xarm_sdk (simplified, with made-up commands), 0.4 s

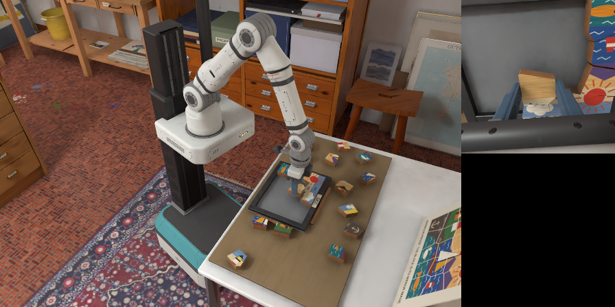R 506 60 68, 0 0 -100, -32 95 0, 47. Base. Camera 1089 -761 1078, -58 50 -65, 68 73 -4
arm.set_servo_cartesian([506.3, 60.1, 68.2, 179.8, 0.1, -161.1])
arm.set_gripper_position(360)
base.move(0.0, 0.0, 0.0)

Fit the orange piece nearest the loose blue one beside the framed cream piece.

arm.set_servo_cartesian([506.7, 60.6, 48.0, 179.8, 0.1, -161.2])
arm.set_gripper_position(268)
